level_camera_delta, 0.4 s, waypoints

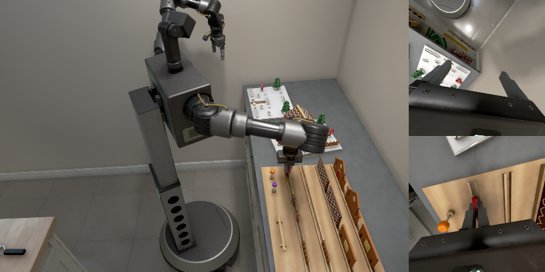R 297 1139 961, 0 100 0, 100 0 -3, 7. L 1 854 1667, 0 100 0, -39 0 92, 110. Base. Camera 1189, -7 67 74, 100 10 0

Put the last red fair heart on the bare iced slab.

R500381500500500500497 B500500500
